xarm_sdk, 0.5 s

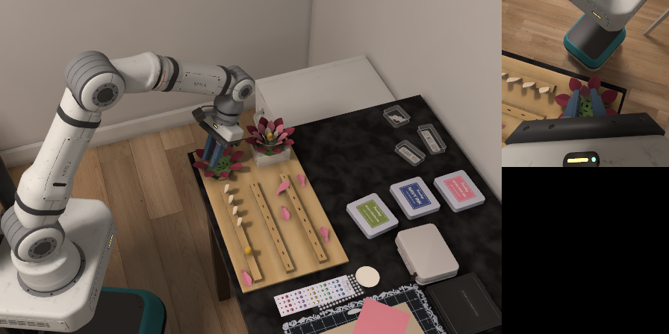R 425 284 62, -30 -30 -91, -72 70 0, 20. Base. Camera 642 -741 1258, -7 64 -76, 100 9 -2
arm.set_servo_cartesian([424.7, 284.2, 61.9, 179.7, -24.9, -134.0])
arm.set_gripper_position(154)
base.move(0.0, 0.0, 0.0)

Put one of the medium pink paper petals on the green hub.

arm.set_servo_cartesian([425.2, 284.9, 56.6, 179.5, -26.2, -135.6])
arm.set_gripper_position(135)
base.move(-0.2, 0.0, 0.0)
